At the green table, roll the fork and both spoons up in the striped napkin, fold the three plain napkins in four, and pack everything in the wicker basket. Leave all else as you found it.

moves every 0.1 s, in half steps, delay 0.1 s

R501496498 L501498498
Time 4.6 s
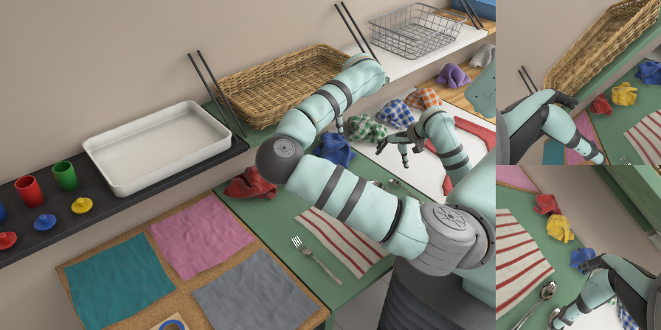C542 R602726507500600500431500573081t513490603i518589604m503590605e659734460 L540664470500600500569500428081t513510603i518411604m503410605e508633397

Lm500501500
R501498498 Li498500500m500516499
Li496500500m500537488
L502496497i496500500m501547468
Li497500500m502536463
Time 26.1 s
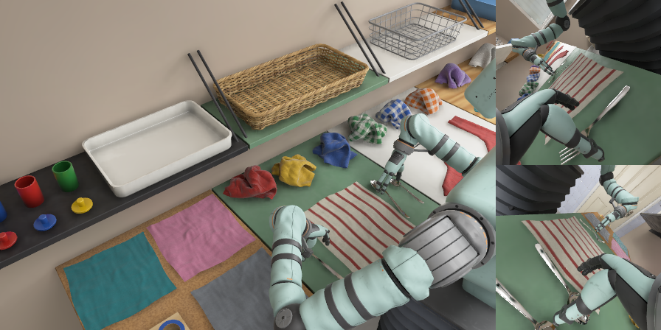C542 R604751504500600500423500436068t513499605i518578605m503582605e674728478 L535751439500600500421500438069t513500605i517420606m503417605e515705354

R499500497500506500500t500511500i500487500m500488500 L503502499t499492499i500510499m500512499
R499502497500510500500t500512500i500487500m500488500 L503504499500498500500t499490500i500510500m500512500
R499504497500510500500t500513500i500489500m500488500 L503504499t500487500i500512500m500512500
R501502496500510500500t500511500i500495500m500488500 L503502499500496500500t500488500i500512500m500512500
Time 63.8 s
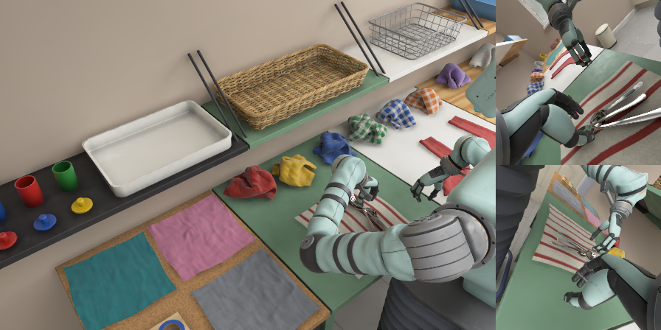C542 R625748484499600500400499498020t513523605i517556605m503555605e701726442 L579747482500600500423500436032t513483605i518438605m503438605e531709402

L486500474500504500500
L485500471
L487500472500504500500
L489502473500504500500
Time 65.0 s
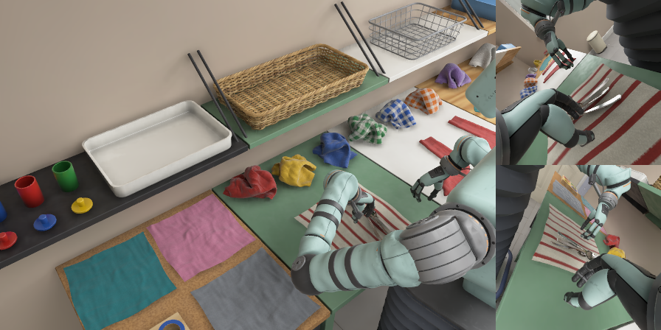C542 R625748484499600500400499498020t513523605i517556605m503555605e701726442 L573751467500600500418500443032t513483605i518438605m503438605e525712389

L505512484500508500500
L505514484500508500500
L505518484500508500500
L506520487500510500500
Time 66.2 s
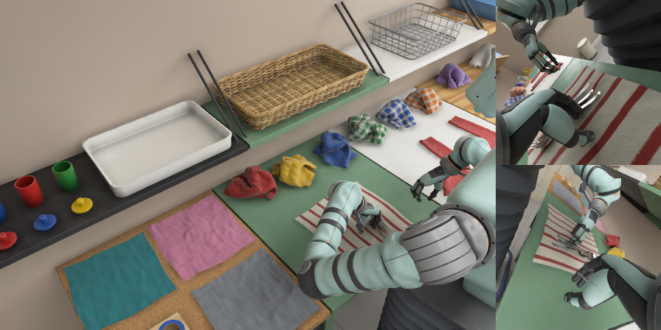C542 R625748484499600500400499498020t513523605i517556605m503555605e701726442 L579759465500600500412500453032t513483605i518438605m504438605e530715390

hold
hold
hold
R499498494t500495500i500506500m500506500 L498492499500498500500i500501500m500500501
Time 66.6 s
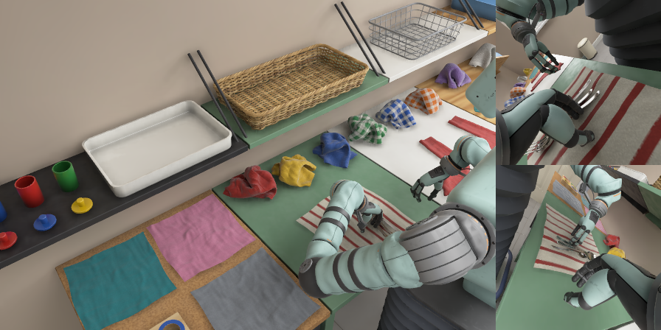C542 R625748484499600500400499498020t513523605i517556605m503555605e701726442 L580759466500600500412500453032t513483605i518438605m504438605e530715390

R497498493 L497484498500496500500
R497498491501502498500 L492472497500492500500m500501500e494498494
R494500487 L490466501500486500500
R494500484500504500500t500499500 L489470505500482500500
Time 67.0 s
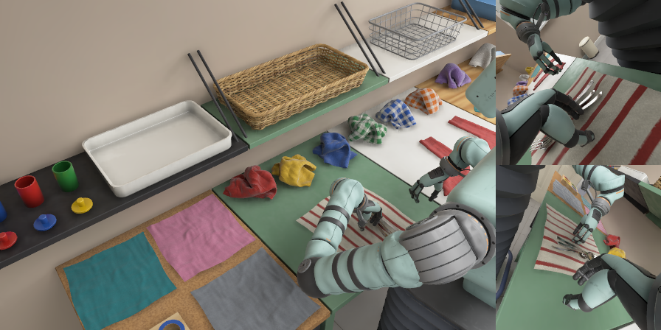C542 R625748483500600500400500499030t513519605i517561605m503561605e700727441 L579756466500600500413500450032t513483605i518439605m504438606e529715390

R492500483 L491476511500480500500
R492502483500504500500 L493480517500478500500
R495502482500504500500 L498484525500478500500
R497502483500504500500 L501486532500480500500
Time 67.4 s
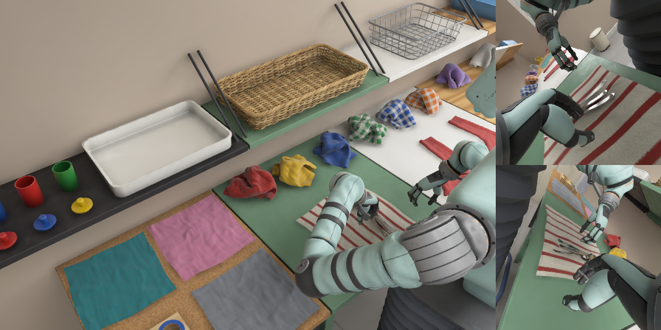C542 R623749480500600500400500502031t513518605i517561605m503561605e699727437 L577751468500600500422500437031t513483605i518439605m504439605e528713390

R497502483500504500500 L503486535502480501500
R495500482500504500500 L505488539502478501500
R495500482500504500500 L506490542501478498500
R495502482500504500500 L506492545501478498500
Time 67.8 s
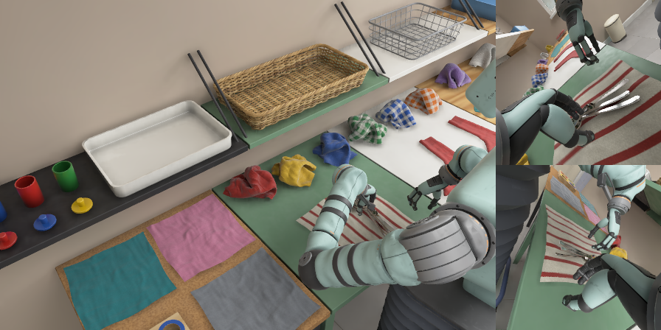C542 R622750476500600500400500505031t513518605i517561605m503561605e698727431 L577748478500600500435500424031t513483605i518439605m504439605e532713397

R494502484500506500500 L508492546502478501500
R492502483e454506443 L508492546502478501500
R492504483500504500500e412508408 L506494545502478501500
R493504481500504500500e415500415 L505496544502478501500
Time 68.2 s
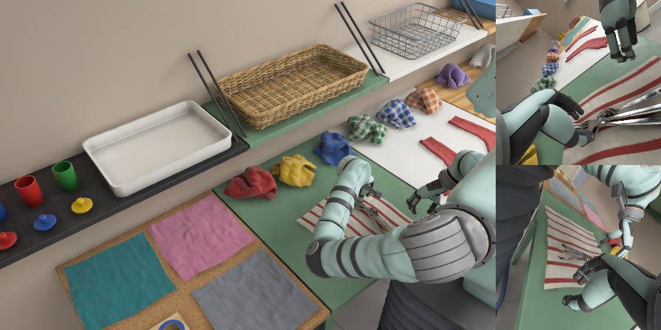C542 R620751473500600500400500509031t513518605i517561605m503561605e693727425 L579747487500600500447500415031t513483605i518439605m504439605e536712402

R493502481500504500500e442492440 L503498543503478499500
R490502482502504501500e477490466 L504500545503478499500
R493502488 L504504545502480501500
L503502528502488501500
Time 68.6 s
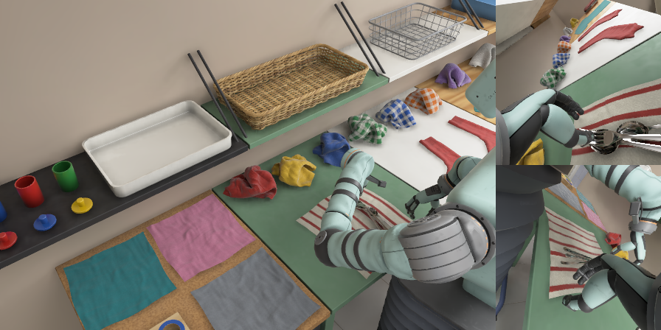C542 R618752469499600501401499512031t513518605i517562605m503561605e680726410 L579748498501600500462501408031t513483605i518439605m504439605e542711409

L502498508
R499496497
hold
hold
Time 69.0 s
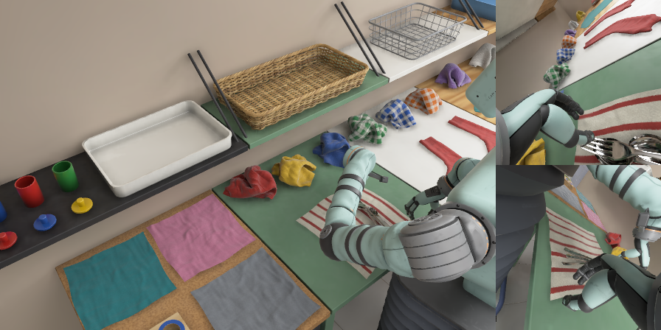C542 R618752469499600501401499512031t513518605i517561605m503561605e681726410 L580748502500600501467501406031t513483605i518439605m504439605e544710412

hold
R497498501 L496498499 B499500499
R492498502500498500500 L488498499500498500500 B497500496
R483496503500496500500 L480496501500496500500 B495500492
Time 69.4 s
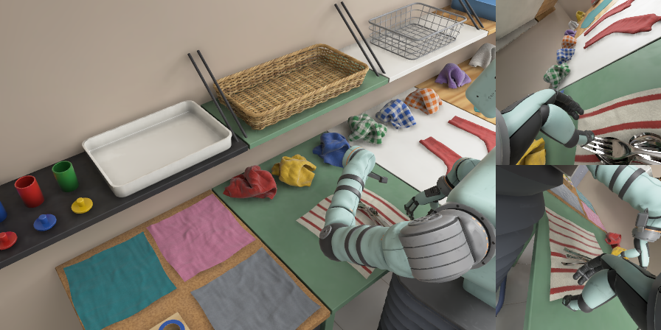C542 R618752469500600501401499512031t513518605i517561605m503561605e680727410 L579749502500600501467501406031t513483605i518439605m504439605e544710412

R477496506500494500500 L471496500500494500500 B492500488
R470498509500494500500 L464496501500494500500 B490500484
R466498512500494500500 L460496501500494500500 B488500482
R464496513500492500500 L455496501500492500500 B487500481
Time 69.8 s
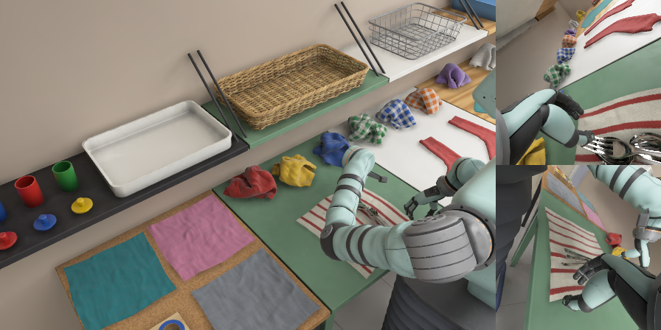C542 R618752469500600500401500512031t513518605i517561605m503561605e680730411 L579748502500600501467501406031t513483605i518439605m504439605e545709411

R462496513500492500500e467514532 L452498502502492501500 B487500480
R464498511502492501500e468512528 L455498502502492501500 B487501480
R466498511502494501500e474510527 L458496502500492500500 B488501482
R472496510500494500500e480508525 L465496502500494500500 B490500485
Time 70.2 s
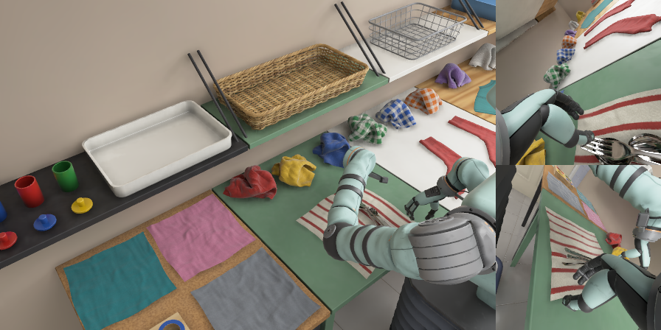C542 R618752468500600501401500512031t513518605i517562605m503561605e678733411 L580748501500600501467501406031t513483605i518439605m504439605e546709411

R478496507 L474496502500496500500 B493500489
R488498505499498502500 L484498501 B495500493
R495498502
L498498499
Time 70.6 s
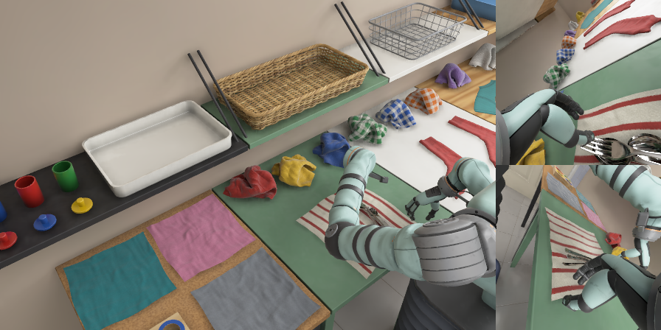C542 R619752468499600500401499512031t513518605i517561605m503561605e678733411 L580748501500600501466501406031t513483605i518439605m504439605e547708411

hold
hold
hold
Re506502505 L500498504500498500500
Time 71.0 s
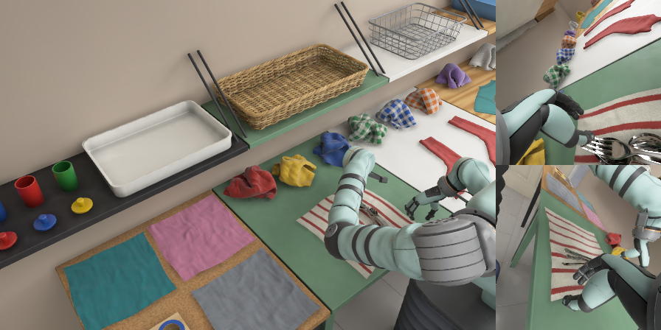C542 R618752468499600500401499512031t513518605i517561605m503561605e678733411 L580748502500600501466501406031t513483605i518439605m504439605e547708411

R497498496e513502511 L498498513500494500500
R495500496500502500500e515502510 L500502522500490500500
R496504494500504500500e516502508 L499506530500488500500
R496508494500504500500e515502505 L499510530499486502500
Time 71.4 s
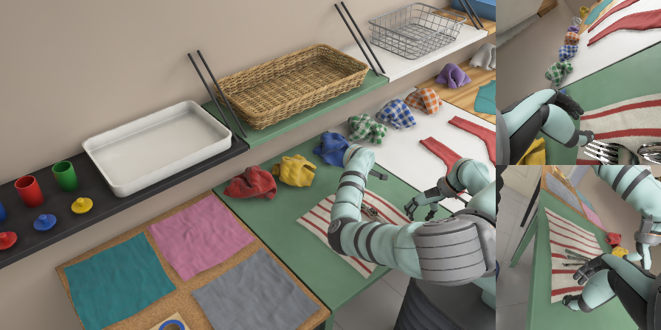C542 R618753468499600500401499514031t513518605i517562605m503561605e681734412 L579750507501600500473501404031t513483605i518439605m504439605e550706414

R496508494e515500505 L499514526499486502500
R498510495501502498500e517498506 L499518520500486500500
R498512495501504498500e518500509 L499518515502488501500
R498516495e522500510 L500522509
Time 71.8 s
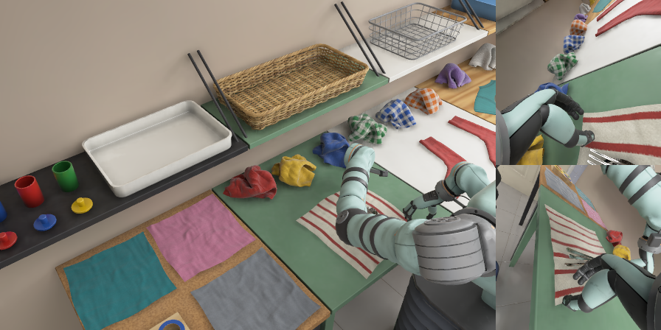C542 R617755467500600500401500515031t513518605i517562605m503561605e684734413 L579753511500600500482500402031t513483605i518439605m504439605e554704418

R500518496e522500510 L499526506500498500500
R501514498e521500512 L501520503
R501508498e517500515 L500512500
hold
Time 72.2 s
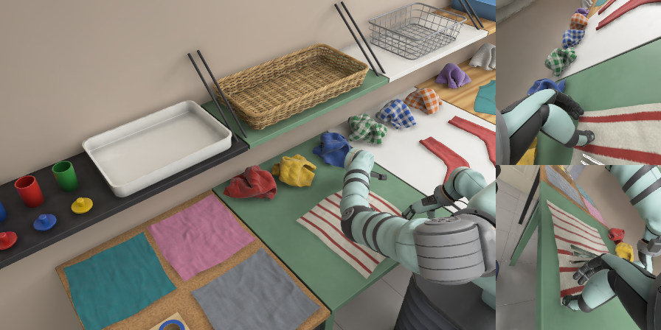C542 R617759467500600500401500516031t513518605i517562605m503561605e690734416 L579759513500600500484500401031t513483605i518439605m504439605e558704420

hold
L502496496
hold
hold
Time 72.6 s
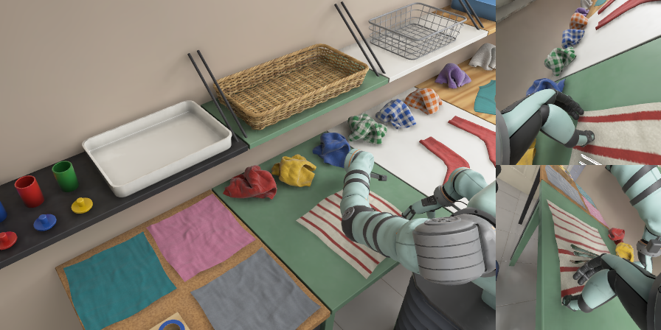C542 R617759467500600500401500516031t513518605i517561605m503561605e690734416 L579759513500600500484500401031t513483605i518439605m504439605e558704420

hold
R499498497 L499498497
R499500497 L499500497
R501500498 L501502498
R501500498 L501502498
R501500498 L501504498
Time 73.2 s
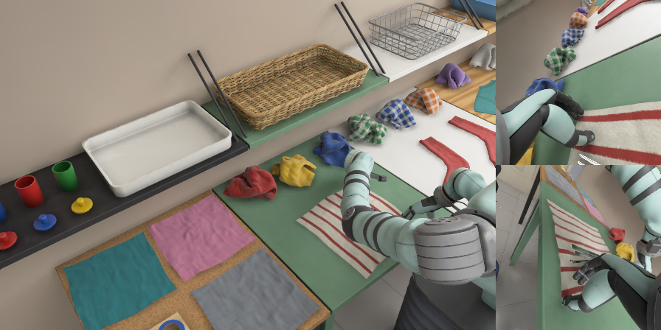C542 R617760467500600500401500516031t513518605i517562605m503561605e690734416 L579760513500600500484500401031t513483605i518439605m504439605e558704420

R501500498 Lt500499500
R500502500 L499504497m500499500
Ri501499500 Li500499500
hold
Rm501500500
L499502497t501499500
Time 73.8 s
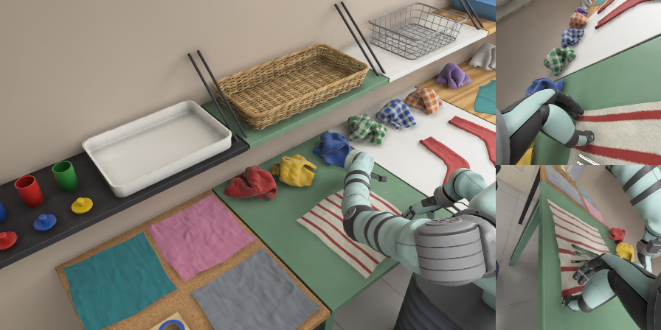C542 R617760467500600500401500516031t513518605i518561605m504561605e690734416 L579760513500600500484500401031t512483604i518439605m504439605e559704420

Lm500499501
R501502498
Li501500501
Ri499500500
Rt500505500i500495500m499495500 Lt500495500i500505500m500505500
R498502499 L500504496i500506500
R496502500 L498504495t500495500i500506500m500505500
Rt500505500i500495500m500495500 L499502493t500495500i500506500m500505500
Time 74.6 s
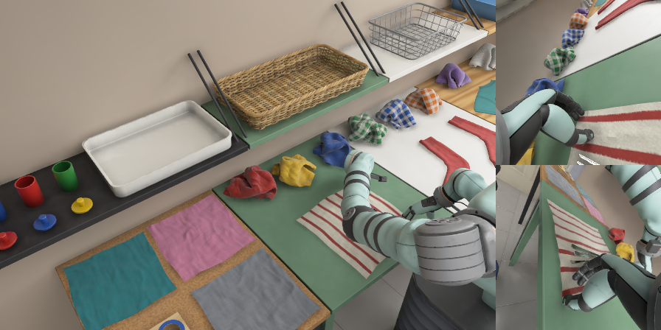C542 R617760467500600500401500516026t513520605i518559605m503558605e690734416 L579760513500600500484500401026t513480605i518442606m504442605e559704420

R498502499t500505500i500495500m500495500 L499502493t500495500i500506500m500505500
R496502498t500505500i500495500m500495500 L498504495t500495500i500506500m500505500
R496502498t500505500i500494500m500495500 L496504494t500494500i500506500m500505500
R498502499t500505500i500494500m500495500 L497504492t500494500i500507500m500505500
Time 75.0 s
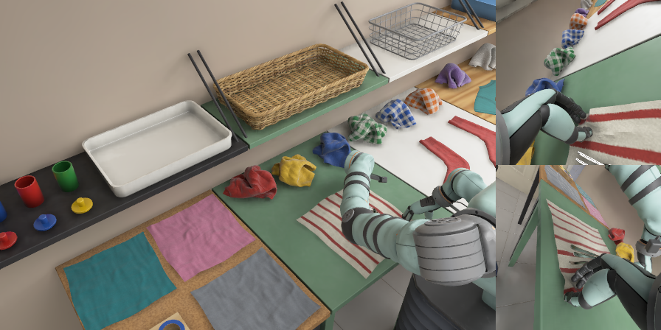C542 R616760467500600500401500516017t513524605i518555606m503552605e689734417 L579760512500600500484500401016t513477605i518448606m504448605e558705419

R498502499t500505500i500494500m500495500 Lt500493500i500507500m500505500
R497502501t500505500i500493499m500495500 L498502495t500493499i500507499m500505500
R497502501t500505500i500492499m500495500 L496504494t500492499i500508498m500505500
R498502499t500506500i500498499m500495500 L498504495t500492499m500505500
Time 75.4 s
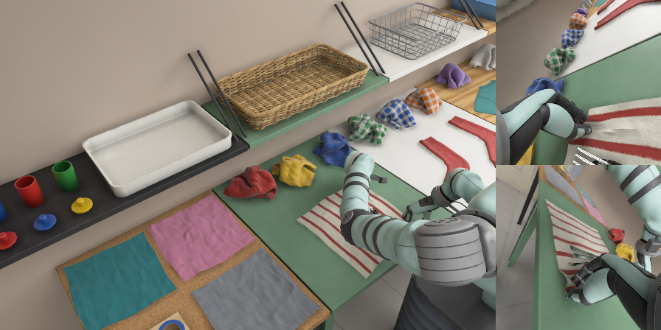C542 R615760467500600500401500516005t513530605i518549606m503546605e689734417 L579760511500600500484500401003t513471605i518457606m504454605e557706418

Rt500506500m500495500 Lt499492499m500505500
R501504498t500506500m500494500 Lt499498499m500505500
Rt500507499 Lt500491497i499506498m500502499
R500504500t500508497i499496499m501497498 Lt501483494i498511495m500504497
